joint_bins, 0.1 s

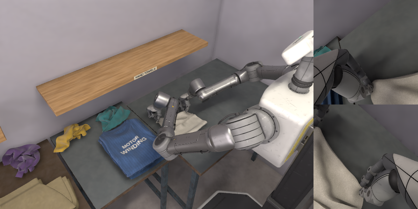R joints 52 34 -78 91 37 -67 76, 633 -89 25, -26 -1 -97, 97 4 -26, 0, tips 18 45 133, 25 59 135, 7 48 68, -11 47 60. L joints 41 23 -53 78 26 -71 55, 693 115 25, -21 -1 -98, -98 -1 21, 0, tips 17 -42 133, 18 -57 134, 7 -48 68, -11 -46 60. Torso joints 813. Base. Camera -136 809 1139, 57 -47 -67, -64 -77 0

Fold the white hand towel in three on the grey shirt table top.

128 128 128 128 128 128 128 0 128 128 128 128 128 128 128 128 128 128 128 128 128 128 128 128 128 128 128 0 128 128 128 128 128 128 128 128 128 128 128 128 128 128 128 128
